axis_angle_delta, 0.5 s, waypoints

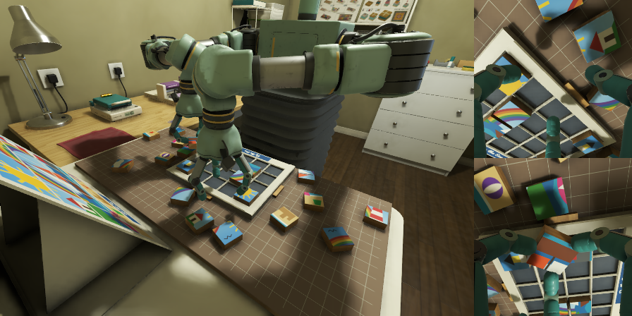R 460 -97 77, -1 0 -100, -82 57 1, 43, tips 0 -28 134, 28 13 134, -27 13 134. L 561 96 71, -2 0 -100, 99 -13 -2, 80, tips 0 48 147, 41 -23 146, -42 -24 147. Base. Camera 845 359 377, -68 -52 -52, -63 78 4

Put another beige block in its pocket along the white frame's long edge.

right position: -3.8 12.6 -1.8; rotation: 0.00 0.00 -1.00 49.8; gripper: 2.9; thumb: 0.0 0.2 0.0; index: -1.3 -0.2 -0.6; middle: 1.3 -0.2 -0.6
left position: 6.2 7.6 -1.8; rotation: 0.03 -0.07 -1.00 5.3; gripper: 8.0; thumb: 0.0 0.0 0.0; index: 0.1 -0.1 0.0; middle: 0.0 0.0 0.0
base: 0.0 0.0 0.0
